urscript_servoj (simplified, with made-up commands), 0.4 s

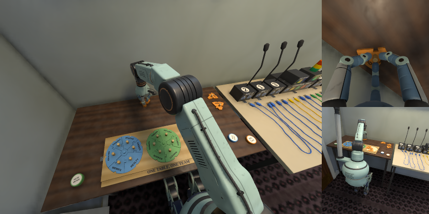R joints -18 44 54 -4 70 -90, 607 191 812, 0 0 -100, -32 95 0, 20, tips 0 -19 146, 16 9 147, -16 9 146. Torso joints 121. Base. Head -13 50. Camera 65 193 1367, 63 -14 -76, -22 -98 0
servoj([-0.3061, 0.7713, 0.9475, -0.0693, 1.2203, -1.5766])
rq_move(218)
set_thumb([0.000, -0.019, 0.146])
set_index([0.016, 0.009, 0.147])
set_middle([-0.016, 0.009, 0.146])
set_torso([0.121])
set_base([0.000, 0.000, 0.0000])
set_head([-0.2216, 0.8647])

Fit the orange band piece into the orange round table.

servoj([-0.3060, 0.7731, 0.9511, -0.0695, 1.2151, -1.5761])
rq_move(255)
set_thumb([0.000, -0.012, 0.147])
set_index([0.008, 0.005, 0.147])
set_middle([-0.009, 0.005, 0.146])
